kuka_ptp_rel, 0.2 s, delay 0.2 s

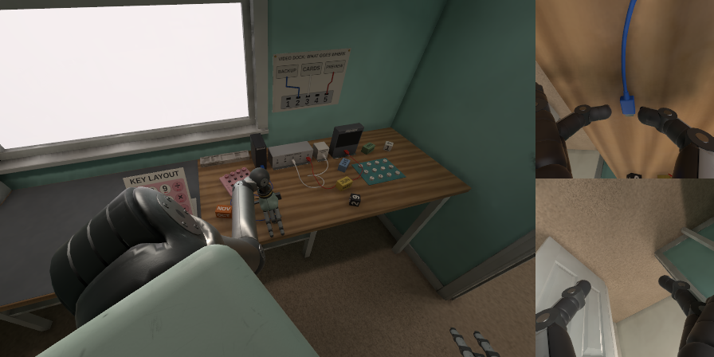R joints -7 -3 5 124 -39 -98 -7, 466 -224 899, 35 -8 -93, 74 64 22, 85, tips 0 -52 145, 23 102 129, 0 50 147, -23 102 129. L joints 24 5 62 71 -66 -94 -119, 491 473 779, 18 -20 -96, 58 81 -6, 29, tips 0 24 129, 23 -99 133, 0 -23 131, -23 -103 129. Torso joints 823. Base. Head 50 44. Camera 106 64 1554, 46 55 -70, 77 -64 0

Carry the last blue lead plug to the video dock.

R: PTP_REL {A1 0.01, A2 0.03, A3 -0.05, A4 -0.01, A5 0.00, A6 -0.02, A7 0.05}
R: GRIP(85.0)
L: PTP_REL {A1 -0.77, A2 0.75, A3 -1.29, A4 -0.98, A5 0.90, A6 1.64, A7 0.00}
L: GRIP(29.3)
